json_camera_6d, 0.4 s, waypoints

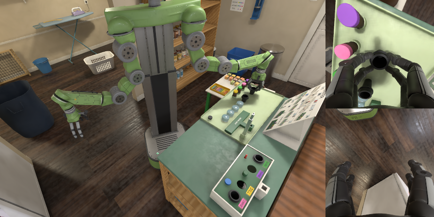R -529 122 1015, 8 72 69, 13 68 -73, 126, tips 18 -74 147, 18 74 147, -18 74 147, -18 -74 147. L 729 -163 1244, 8 72 69, 88 27 -38, 29, tips 18 22 146, 18 -23 146, -18 -22 146, -18 21 146. Base. Camera 853, -8 -72 -69
{"right": {"position": [-0.529, 0.122, 1.015], "rotation": [0.989, -0.144, 0.040, 0.127, 0.675, -0.726], "gripper": 0.126, "thumb": [0.018, -0.074, 0.147], "index": [0.018, 0.074, 0.147], "middle": [-0.018, 0.074, 0.147], "ring": [-0.018, -0.074, 0.147]}, "left": {"position": [0.729, -0.163, 1.244], "rotation": [0.464, -0.638, 0.615, 0.882, 0.271, -0.385], "gripper": 0.029, "thumb": [0.018, 0.022, 0.146], "index": [0.018, -0.023, 0.146], "middle": [-0.018, -0.022, 0.146], "ring": [-0.018, 0.021, 0.146]}, "base": [0.000, 0.000, 0.000]}

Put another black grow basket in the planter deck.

{"right": {"position": [-0.529, 0.122, 1.015], "rotation": [0.987, -0.151, 0.046, 0.137, 0.676, -0.724], "gripper": 0.126, "thumb": [0.018, -0.074, 0.147], "index": [0.018, 0.074, 0.147], "middle": [-0.018, 0.074, 0.147], "ring": [-0.018, -0.074, 0.147]}, "left": {"position": [0.728, -0.167, 1.240], "rotation": [0.464, -0.638, 0.615, 0.882, 0.271, -0.385], "gripper": 0.014, "thumb": [0.018, 0.018, 0.145], "index": [0.018, -0.016, 0.145], "middle": [-0.018, -0.016, 0.144], "ring": [-0.018, 0.015, 0.145]}, "base": [0.000, -0.001, 0.000]}
